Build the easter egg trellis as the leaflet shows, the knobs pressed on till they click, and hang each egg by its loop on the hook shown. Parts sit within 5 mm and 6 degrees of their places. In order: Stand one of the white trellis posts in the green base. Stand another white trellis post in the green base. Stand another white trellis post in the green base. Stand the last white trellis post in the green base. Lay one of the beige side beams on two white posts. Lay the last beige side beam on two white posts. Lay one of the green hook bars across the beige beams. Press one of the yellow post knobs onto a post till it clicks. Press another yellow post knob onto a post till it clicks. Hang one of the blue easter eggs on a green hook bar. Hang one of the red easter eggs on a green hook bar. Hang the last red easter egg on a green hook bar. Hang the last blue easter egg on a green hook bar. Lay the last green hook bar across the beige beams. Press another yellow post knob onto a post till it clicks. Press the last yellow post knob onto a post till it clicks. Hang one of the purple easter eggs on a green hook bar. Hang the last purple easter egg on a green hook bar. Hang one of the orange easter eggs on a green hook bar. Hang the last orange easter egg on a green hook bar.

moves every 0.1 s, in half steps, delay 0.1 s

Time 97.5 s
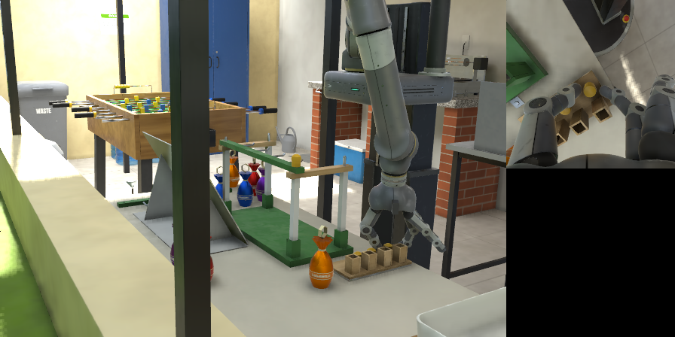C513 R588627582505598517599497489031t500472676i530615666m500526678r470624657e561464580

Rt500502500i500510491m500499500
Rt500505500m500496500
Rt500505500
Rt500505500m500496500
Rt500505500m500496500
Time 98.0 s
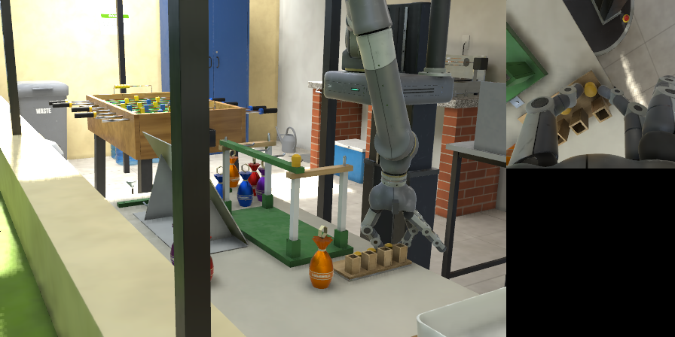C513 R588627582504598517599497489024t500476676i530619662m500523678r470624657e561463579

Rm500496500
Rt500506498i500505496m500491497r500499501
Rt500515494i500502499m500477491r500494505
Rt500521490i500497502m500468485r500493506
R500484500t500519492i500492506m500471487r500492506
R500460500t500519492i500492506r500492506
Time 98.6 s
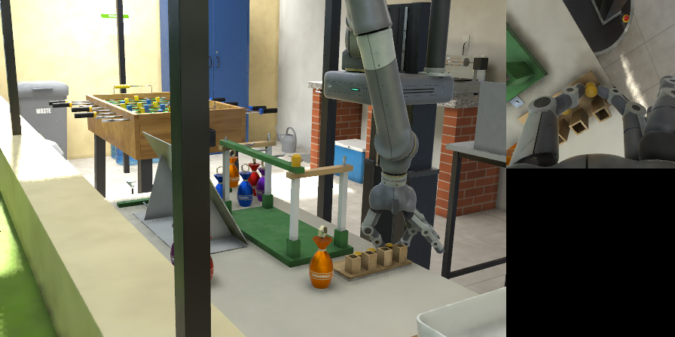C513 R588626582504598517599497489018t500479675i530618663m500520678r470619662e561463580

R498434501500502500500i500492506r500492506
R496414502500506500500t500518493i500492505m500472488r500492505
R494402501500512500500i500492505r500492505
R490398503502518499500i500493504r500492505
R487396505502526499500i500493504m500473488r500492505
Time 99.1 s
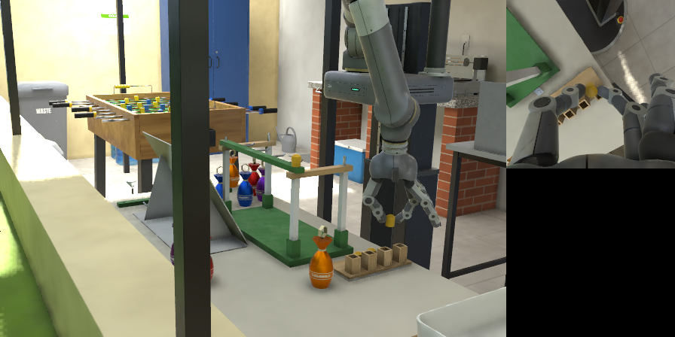C513 R588604582505599516598498482018t500479675i530606671m500520678r470607670e555447590

R483396507502534499500r500492504
R478396510502542499500t500517493i500495502r500494503
R472398511502548499500r500495502
R460402515502550499500i500497501r500496502
R452408520502550499500i500496501
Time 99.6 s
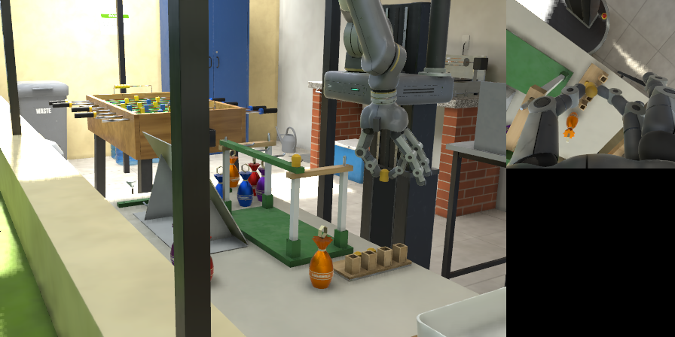C513 R581575585511599512585497447018t500479675i530598675m500520678r470597675e547424615

R443416525502550499500
R434424529504552498500e532446604
R423434535503552496500e545454594
R418444538501550497500e545464582
R415452544502550499500e548470567
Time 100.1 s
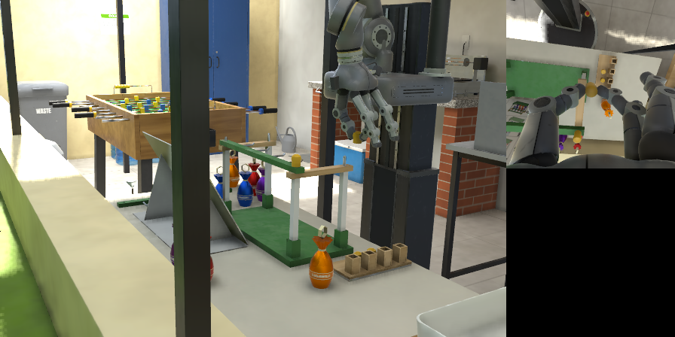C513 R564554593516599506550497414018t500479675i530594676m500520678r470595676e554408645

R413456550502552499500e552476553
R415458553502552499500
R417460557503550501500
R418464559503550501500
R418468563500550500500
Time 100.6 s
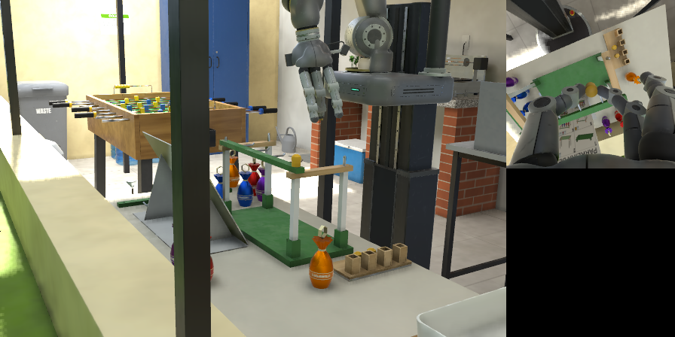C513 R540542607517598498504497400018t500479675i530594676m500520678r470595677e569401659

R417476566500550500500
R418482568503550501500
R419494569503550501500
R420504571503550501500
R419514569503550501500
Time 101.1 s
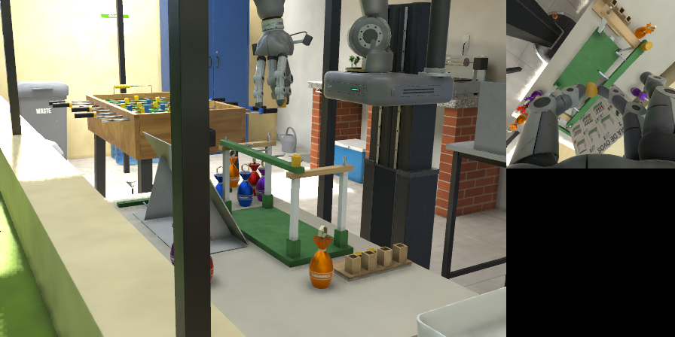C513 R518537625515598489456497410018t500479675i530594676m500520678r470595677e572400664

R421524568501548502500
R423532567501546502500
R425538564501544502500
R426544561501538502500
R426550561501530502500
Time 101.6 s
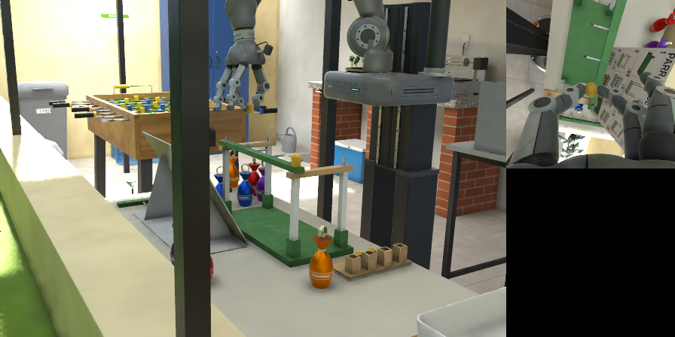C513 R496545644509598484421497438018t500479675i530594676m500520678r470595677e557404670

R432554555501520502500e425532534
R440554549501514502500e431536533
R457548535501508502500e446532523
R475538521e461522512
R489524508502500504500e478512505
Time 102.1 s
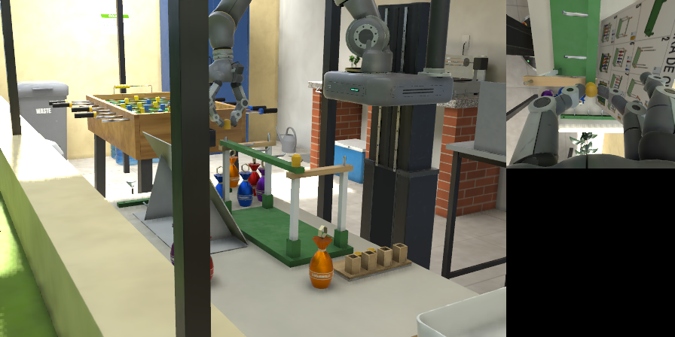C513 R480559657507598483413498451018t500479675i530594676m500520678r470595677e537413678

hold
hold
hold
R502504499
R504510500
